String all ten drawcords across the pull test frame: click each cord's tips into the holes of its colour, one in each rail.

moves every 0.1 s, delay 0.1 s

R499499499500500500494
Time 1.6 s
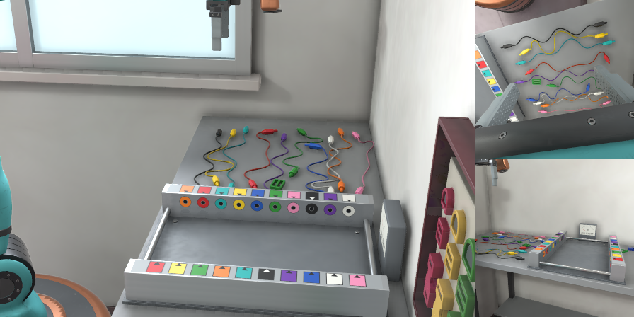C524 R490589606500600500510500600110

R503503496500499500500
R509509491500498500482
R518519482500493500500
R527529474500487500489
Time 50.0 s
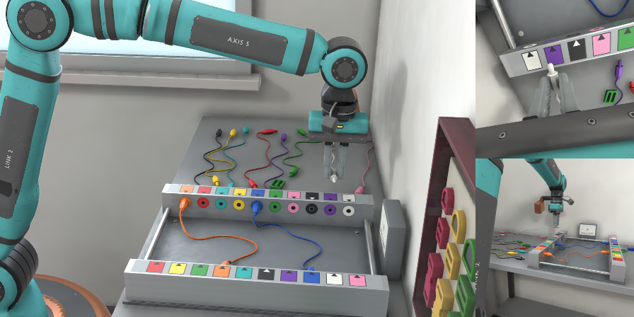C524 R548640536500600501401500511013

R489502430
R490502430
R490504431
R490507432
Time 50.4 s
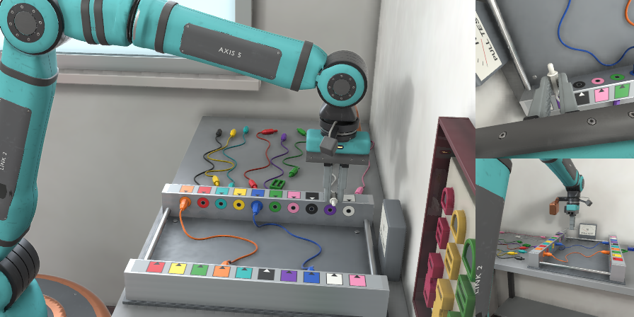C524 R545640513500600501401500511012

R491515434
R492523438
R493528446
R494528455
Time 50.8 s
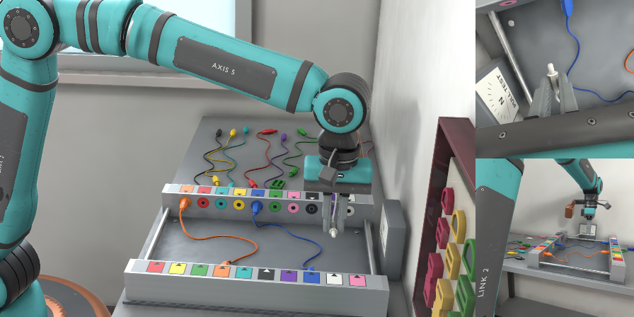C524 R543645491500600501401500511012

R495520466
R496512476
hold
R498501495
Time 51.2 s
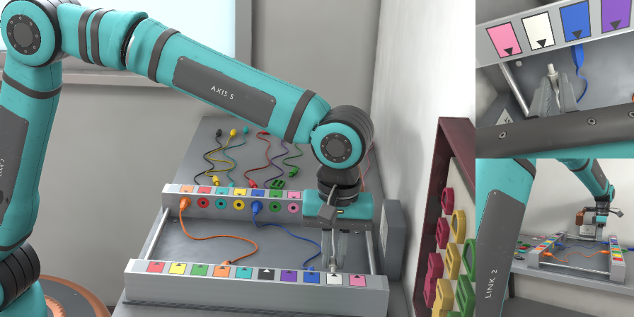C524 R541653478500600500401500511012

hold
R499498501
hold
hold
hold
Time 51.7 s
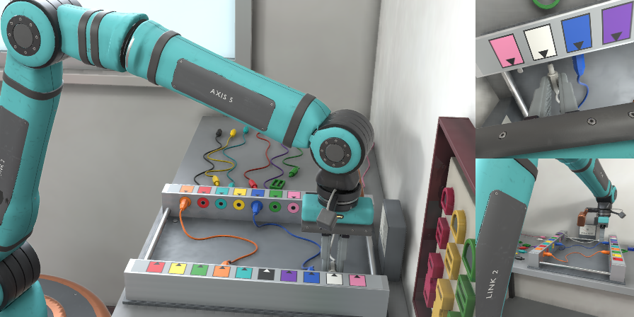C524 R541653476500600500401500511012

hold
R500498502
R500498503
hold
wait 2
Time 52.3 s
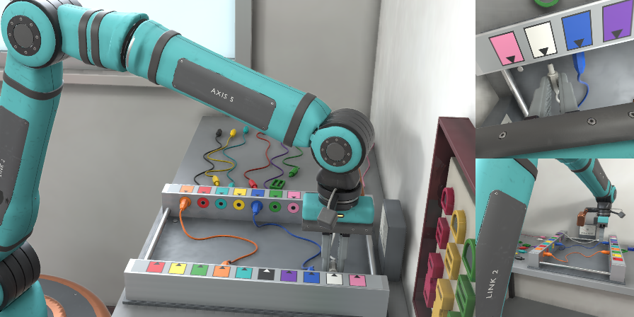C524 R541653477500600500401500511012

hold
R499499499
R498498496
R498498494
R498498493
R498499494
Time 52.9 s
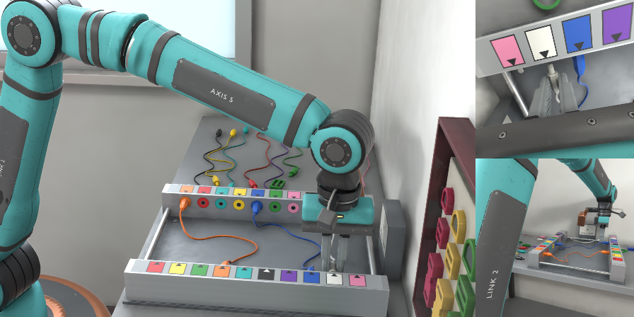C524 R541653476500600500401500511012

R498499494
R498498493
R499498493
R499498493
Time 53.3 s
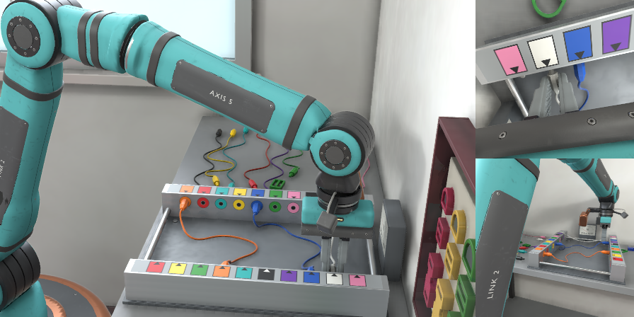C524 R541653474500600500401500510012

R498498492
R498498492
R498498492
R498498491
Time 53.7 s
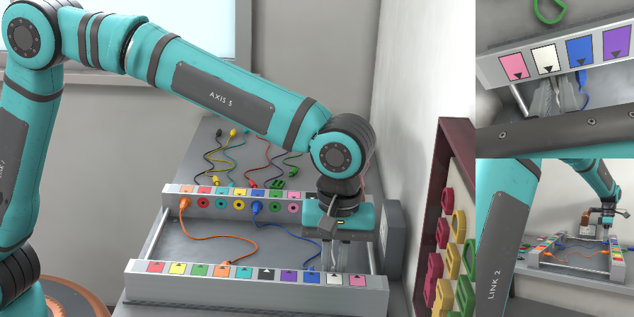C524 R540653472500600501401500510012

R498498491
R499499500500500500500
R499499501499500500500
hold
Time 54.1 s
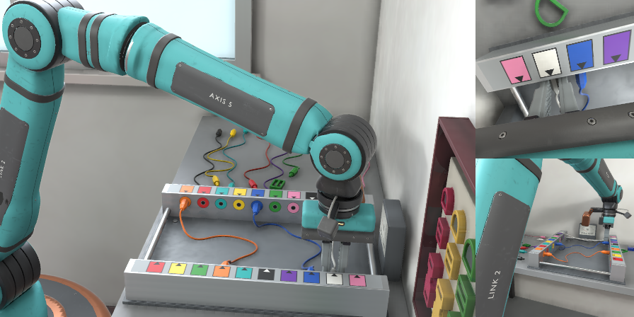C524 R540653471500600501401500510012

hold
hold
hold
R499499501500500500500
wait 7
R499499501500500500512
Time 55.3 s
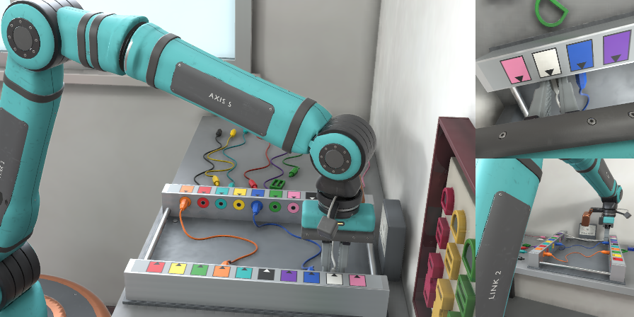C524 R540653471500600501401500510012

hold
hold
R500492502499500500500
R500483504499500500503
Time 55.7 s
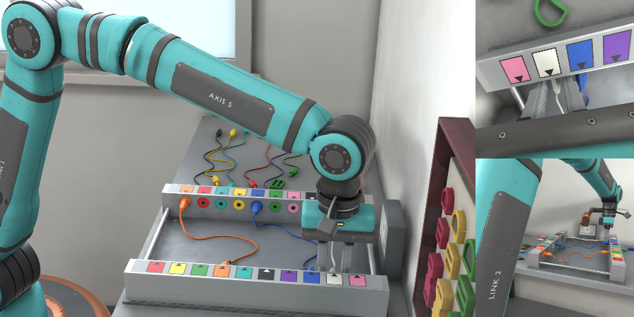C524 R540653471500600501401500510024

R501470514
R502460527
R504463543
R506474557
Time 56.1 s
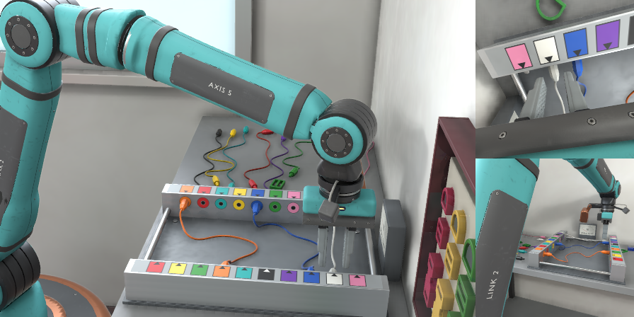C524 R541646474500600500401500510027

R507489567
R508496571
R508499572
R508500572
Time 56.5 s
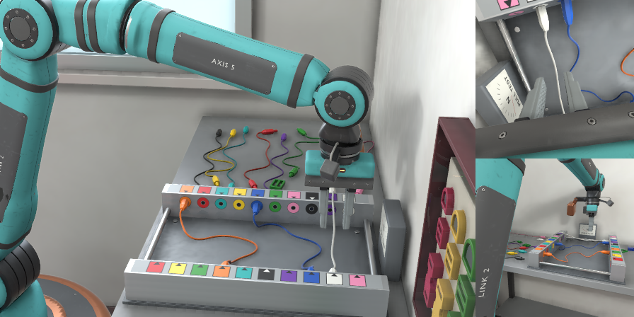C524 R543640494500600500401500510027

R508501572
R508501572
R508500572
R508500572
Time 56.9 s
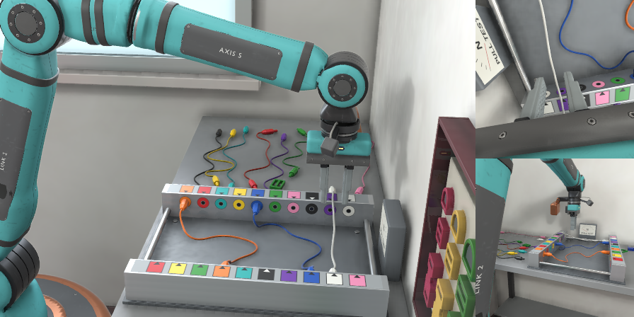C524 R546640517500600500401500510027

R508501572
R508502572
R508504572
R508506571
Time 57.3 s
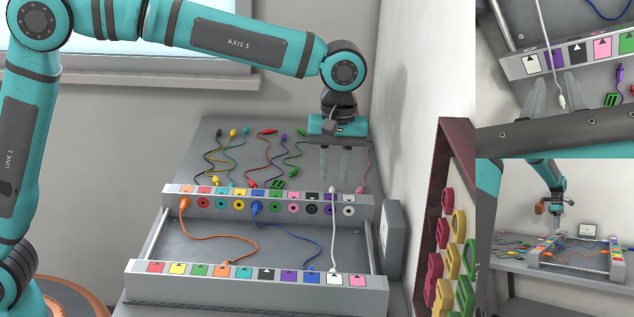C524 R549641540500600499401500510027

R507508562
R505508550
R503506532
hold
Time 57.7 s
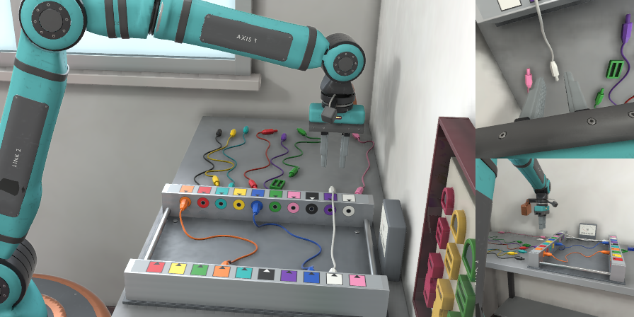C524 R551644561500600499401500510027

hold
hold
hold
hold
hold
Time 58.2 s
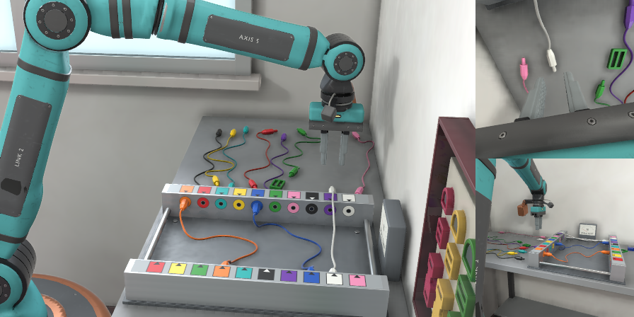C524 R552645566500600500401500510027

R499499498
R498499497
hold
hold
R499498499
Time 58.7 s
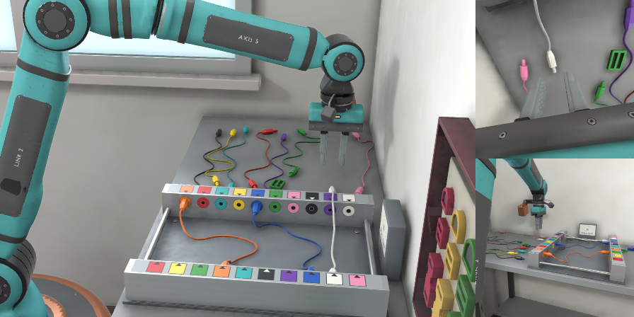C524 R552645565500600500401500510027

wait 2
R500508497
R500519494500499500500
R501535491
R501543491500498500500
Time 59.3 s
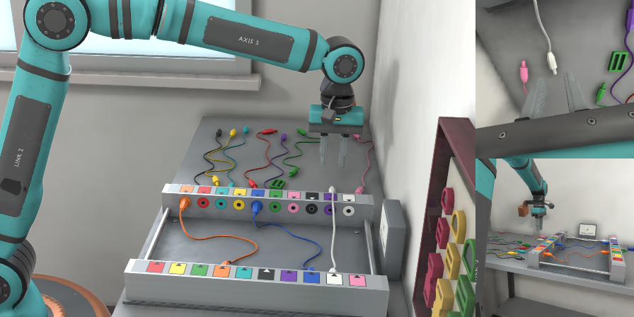C524 R552647564500600500401500510027

R500539494
R500529497
R499516499
hold
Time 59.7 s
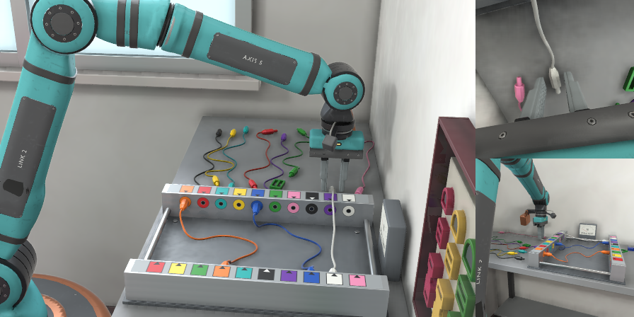C524 R552660562500600500400500508027

hold
R499499500500500499473
hold
hold
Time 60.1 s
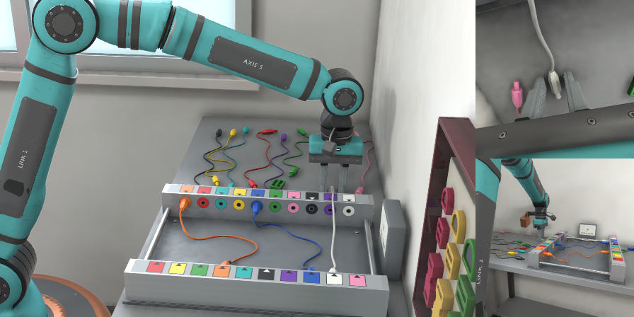C524 R552662562500600500400500508023

hold
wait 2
R499489499
R499477499
R499457496
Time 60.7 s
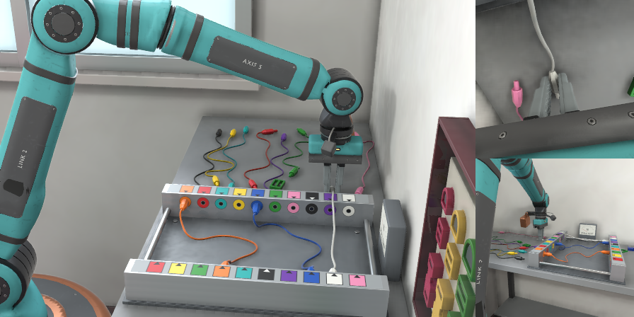C524 R552661562500600500400500508012

R500443491
R500442475
R500450457500501501500
R501468440
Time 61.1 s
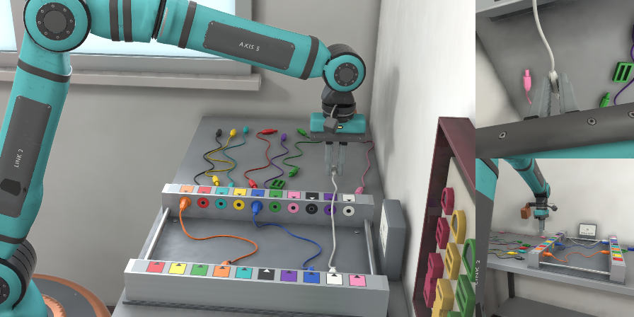C524 R552646560501600500400501508012

R501483430
R501494425500501500500
R501500424
R501507427
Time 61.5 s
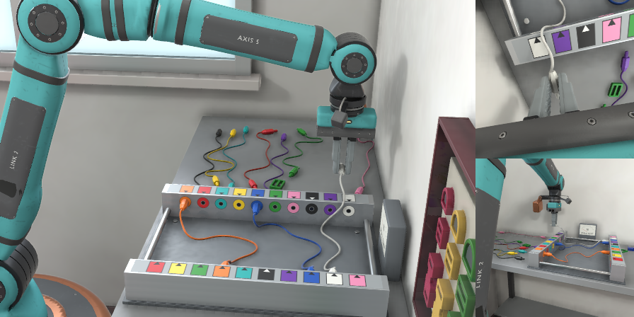C524 R553638539500600501400500509012

R501516435
R501530454499501500500
R500539475
R500535495
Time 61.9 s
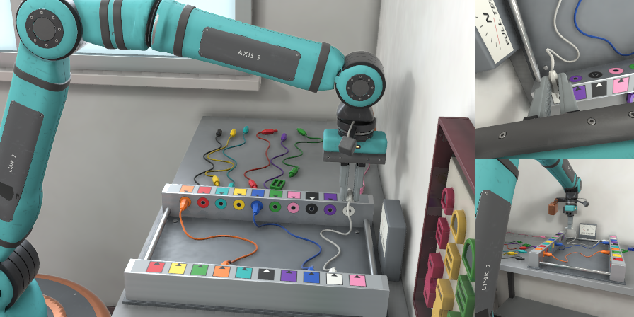C524 R554643517500600501400500510012

R500523507
R500510509
hold
hold
